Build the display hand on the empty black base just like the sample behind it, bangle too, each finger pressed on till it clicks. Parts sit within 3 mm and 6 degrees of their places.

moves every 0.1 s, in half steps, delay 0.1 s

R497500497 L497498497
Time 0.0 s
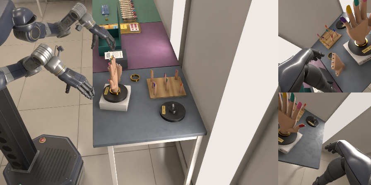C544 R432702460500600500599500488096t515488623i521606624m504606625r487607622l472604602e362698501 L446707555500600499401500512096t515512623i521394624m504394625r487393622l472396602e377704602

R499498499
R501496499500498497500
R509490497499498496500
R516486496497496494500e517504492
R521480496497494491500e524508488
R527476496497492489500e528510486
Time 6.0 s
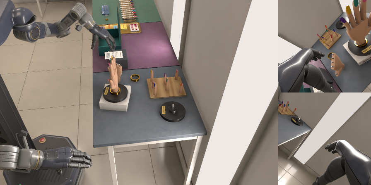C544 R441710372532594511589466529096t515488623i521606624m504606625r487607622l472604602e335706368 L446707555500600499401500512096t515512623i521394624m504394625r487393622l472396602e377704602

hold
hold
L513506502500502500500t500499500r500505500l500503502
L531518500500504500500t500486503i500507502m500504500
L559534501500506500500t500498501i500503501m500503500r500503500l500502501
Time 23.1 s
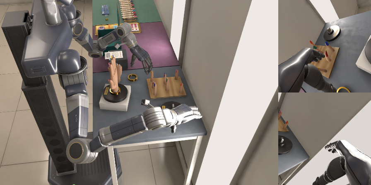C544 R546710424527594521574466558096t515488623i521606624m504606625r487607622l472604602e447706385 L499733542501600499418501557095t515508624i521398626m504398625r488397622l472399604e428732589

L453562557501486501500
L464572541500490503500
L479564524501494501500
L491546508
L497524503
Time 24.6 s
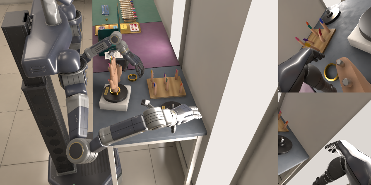C544 R546710424527594521574466558096t515488623i521606624m504606625r487607622l472604602e447706385 L487752556500600500411500545095t515508624i521398626m504398625r488397622l472399604e401743569

Le488466582
Le491460582
L497500500e495454581
Le499450579
Le502444576
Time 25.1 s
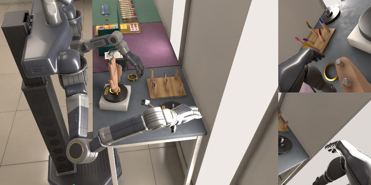C544 R546710424527594521574466558096t515488623i521606624m504606625r487607622l472604602e447706385 L487752556500600500411500545095t515508624i521398626m504398625r488397622l472399604e398734591

Le506438572
Le511434568
Le515430564
Le518426558
Le522424551
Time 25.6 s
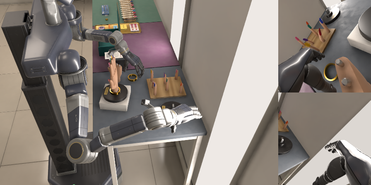C544 R546710424527594521574466558096t515488623i521606624m504606625r487607622l472604602e447706385 L487752556500600500411500545095t515508624i521398626m504398625r488397622l472399604e400716610

Le525422546
Le529420539
Le528426531
hold
L497500500499500501500
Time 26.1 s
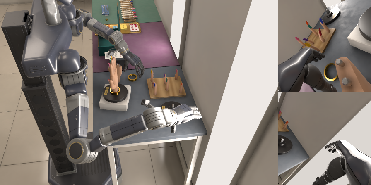C544 R546710424527594521574466558096t515488623i521606624m504606625r487607622l472604602e447706385 L487752556501600500411500545095t515508624i521398626m504398625r488397622l472399604e407695622

hold
hold
L499506501t500498500i500499500m500501500r500501500l500499500
L500514500t500489500i500507500m500510500r500509500l500505503
L499522499501500499500t500487500i500509500m500512500r500511500l500508504e501510496
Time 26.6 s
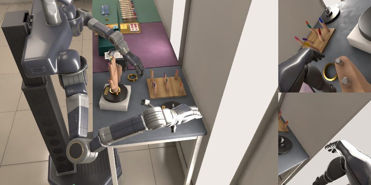C544 R546710424527594521574466558096t515488623i521606624m504606625r487607622l472604602e447706385 L487753556500600500411500545093t515507624i521399626m504399625r488398622l472398604e407694623

L499528499t500488500i500510499m500512500r500511500l501510504e499514496
L497526500t500488500i500509499m500512500r500511500l501509503e499514496
L499518501t500494500i500511500m500512500r500511500l500509502
L499508501t500495500i500511500m500505500r500505500l500507501
Lt500496500i500505500m500504500r500505500l500505500
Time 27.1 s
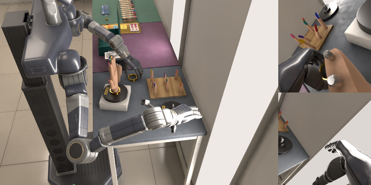C544 R546710424527594521574466558096t515488623i521606624m504606625r487607622l472604602e447706385 L487759556500600500411500545058t515489624i521415625m504418625r488416622l473412609e407698621

L497500500i500501500l500504500
Lt501483498i500509499m500505499r500507500l500506500
Lt503464492i500520497m500510498
Lt504457487i499525495m500513497
L499496501t503466491i499521496m500511497
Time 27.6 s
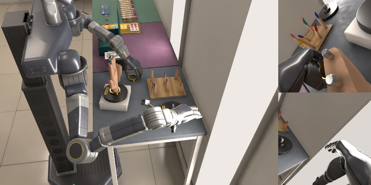C544 R546710424527594521574466558096t515488623i521606624m504606625r487607622l472604602e447706385 L487760556500600500411500545050t515485624i521419625m504421625r488424622l473422610e407698621

L499484501t502473494i499519497m501511498r500503500l500503500
L499468499t501482497i500514499m501508499
L500440497t500487498i500511499m501507499
L501416496t500491499i500509499m500506499
L506402489500504500500t500493499i499507499m500505499e531442515
